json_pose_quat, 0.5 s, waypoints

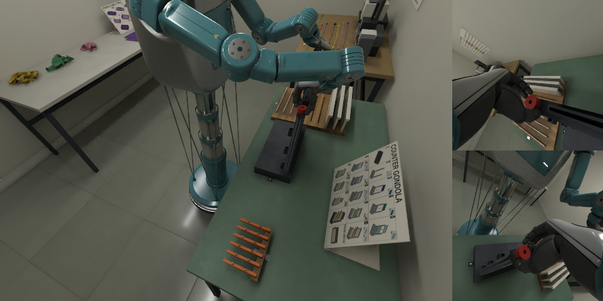R 479 -116 1146, 0 0 -100, -70 72 0, 38, tips 15 20 125, 24 73 125, 6 73 125. L 480 215 1145, 0 1 -100, -64 -77 -1, 38, tips 15 -20 125, 23 -73 125, 6 -74 126. Base. Camera 502 -772 1600, -31 60 -74, 91 41 -5
{"right": {"position": [0.479, -0.116, 1.146], "rotation": [0.001, 0.377, -0.926, 0.000], "gripper": 0.038, "thumb": [0.015, 0.020, 0.125], "index": [0.024, 0.073, 0.125], "middle": [0.006, 0.073, 0.125]}, "left": {"position": [0.480, 0.215, 1.145], "rotation": [0.006, -0.941, 0.338, -0.001], "gripper": 0.038, "thumb": [0.015, -0.020, 0.125], "index": [0.023, -0.073, 0.125], "middle": [0.006, -0.074, 0.126]}, "base": [0.000, 0.000, 0.000]}

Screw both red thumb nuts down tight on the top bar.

{"right": {"rotation": [0.001, 0.376, -0.926, 0.000], "gripper": 0.026, "thumb": [0.015, 0.027, 0.125], "index": [0.024, 0.067, 0.125], "middle": [0.006, 0.067, 0.125]}, "left": {"position": [0.480, 0.215, 1.144], "rotation": [0.006, -0.941, 0.339, 0.000], "gripper": 0.027, "thumb": [0.015, -0.026, 0.125], "index": [0.023, -0.067, 0.125], "middle": [0.006, -0.067, 0.126]}}
